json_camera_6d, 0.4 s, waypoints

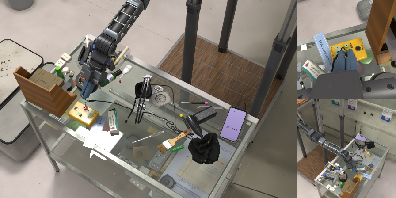R -258 -19 1655, -41 85 33, -79 -51 34, 7. Camera 1495, -2 -55 -84
{"arm": {"position": [-0.258, -0.019, 1.655], "rotation": [-0.458, 0.119, -0.881, -0.791, -0.507, 0.343], "gripper": 0.007}}

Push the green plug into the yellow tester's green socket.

{"arm": {"position": [-0.258, -0.019, 1.655], "rotation": [-0.458, 0.118, -0.881, -0.791, -0.507, 0.343], "gripper": 0.000}}
